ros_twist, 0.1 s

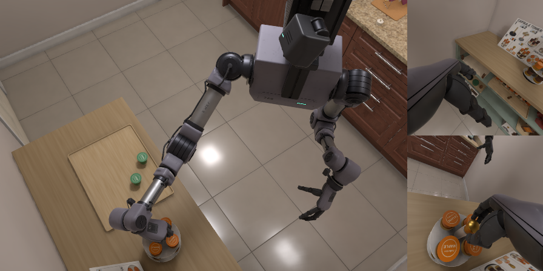R 575 -388 192, 2 0 -100, -15 99 0, 34, tips 15 23 124, 23 72 125, 5 71 125, -11 40 66, -27 38 60. L 357 142 208, -2 -72 -69, -95 -20 23, 96, tips 15 12 123, 26 -105 124, 5 -106 125, -16 -106 122, -40 -102 103. Base. Camera 928 -177 1614, -49 -7 -87, -18 98 2

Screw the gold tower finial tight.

right_twist: {linear: {x: 0.000, y: 0.000, z: 0.000}, angular: {x: 0.00, y: 0.00, z: 0.00}}
right_gripper: {position: 0.034}
right_thumb: {thumb_x: 0.000, thumb_y: 0.000, thumb_z: 0.000}
right_index: {index_x: 0.000, index_y: 0.000, index_z: 0.000}
right_middle: {middle_x: 0.000, middle_y: 0.000, middle_z: 0.000}
right_ring: {ring_x: 0.000, ring_y: 0.000, ring_z: 0.000}
right_little: {little_x: 0.000, little_y: 0.000, little_z: 0.000}
left_twist: {linear: {x: 0.000, y: 0.000, z: 0.000}, angular: {x: 0.00, y: 0.00, z: 0.00}}
left_gripper: {position: 0.096}
left_thumb: {thumb_x: 0.000, thumb_y: 0.000, thumb_z: 0.000}
left_index: {index_x: 0.000, index_y: 0.000, index_z: 0.000}
left_middle: {middle_x: 0.000, middle_y: 0.000, middle_z: 0.000}
left_ring: {ring_x: 0.000, ring_y: 0.000, ring_z: 0.000}
left_little: {little_x: 0.000, little_y: 0.000, little_z: 0.000}
cmd_vel: {linear: {x: 0.000, y: 0.000}, angular: {z: 0.00}}
